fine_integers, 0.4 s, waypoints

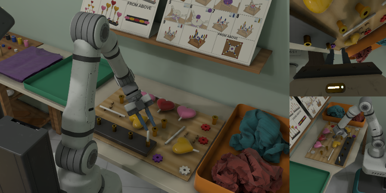R 383 -122 881, -24 -63 -73, 72 -63 30, 24. Base. Camera -497 -480 1685, 75 33 -57, 41 -91 2
38267,-12214,88095,23392,9098,-6617,2417,0,0,0

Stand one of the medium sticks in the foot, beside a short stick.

40632,-14602,87289,26062,6254,-2146,2417,0,1,0
